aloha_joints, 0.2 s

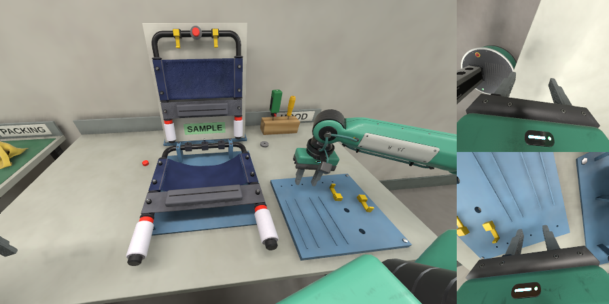R joints 124 86 -122 129 -87 90 -111, 404 -417 877, 0 0 -100, 46 89 0, 42. L joints 114 77 -110 127 -84 90 -41, 430 368 894, 0 0 -100, 100 -1 0, 72. Torso joints 507. Base. Head -22 38. Camera 133 -32 1310, 73 -29 -62, -37 -93 0
[1.993, 1.343, -1.926, 2.224, -1.466, 1.562, -0.716, 0.65, 2.163, 1.507, -2.123, 2.243, -1.520, 1.575, -1.941, 0.38, 0.507, 0.000, 0.000, 0.000, -0.377, 0.665]

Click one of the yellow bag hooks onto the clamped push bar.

[1.994, 1.344, -1.925, 2.225, -1.466, 1.563, -0.716, 0.65, 2.166, 1.576, -2.106, 2.248, -1.536, 1.616, -1.994, 0.33, 0.506, 0.000, 0.000, 0.000, -0.376, 0.665]
